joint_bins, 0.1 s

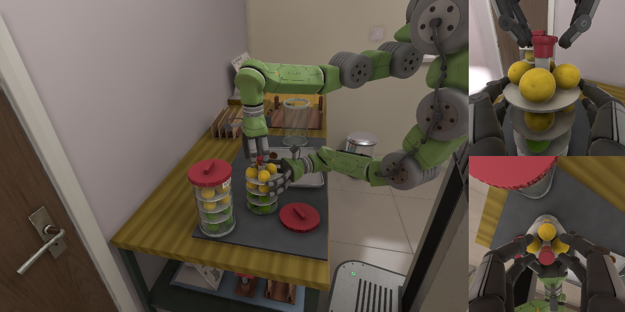R joints -45 38 37 25 136 125 -131, 495 216 211, 0 0 -100, 67 -74 0, 39, tips 18 -27 147, 18 28 147, -18 27 146, -18 -27 146. L joints -38 -17 24 67 59 101 -15, 484 200 127, 69 72 -3, 72 -69 0, 100, tips 18 52 147, 18 -64 145, -18 -71 147, -18 71 147. Torso joints 835. Base. Camera 184 861 632, 45 -74 -50, -88 -47 -8

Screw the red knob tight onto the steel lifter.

127 124 135 124 131 126 94 79 128 128 128 128 128 128 128 128 128 128 128 128 128 128 128 128 128 128 128 172 128 128 128 128 128 128 128 128 128 128 128 128 128 128 128 128
